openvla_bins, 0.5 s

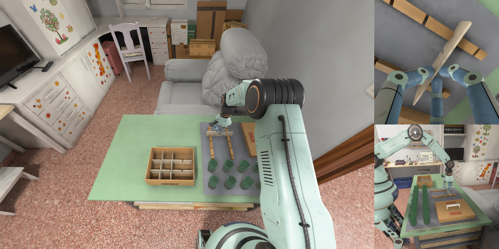R 210 41 887, -1 64 77, 1 -77 64, 10, tips 0 -13 147, 11 7 147, -11 7 147. Base. Camera 1567, 0 -64 -77

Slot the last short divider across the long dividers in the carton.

128 130 130 128 128 128 0 128 135 125 120 123 124 136 123 124 128 128 128
